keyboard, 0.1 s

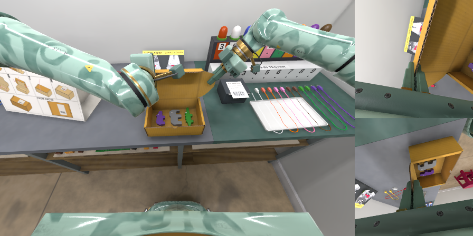R 131 304 400, -60 80 -6, 7 -2 -100, 2. L -84 234 353, -3 42 91, 2 91 -42, 2. Base. Head 0 54. Camera 471, 0 81 58, 100 0 0

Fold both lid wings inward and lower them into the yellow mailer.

R> x1 L> f3 s1 i4 x2
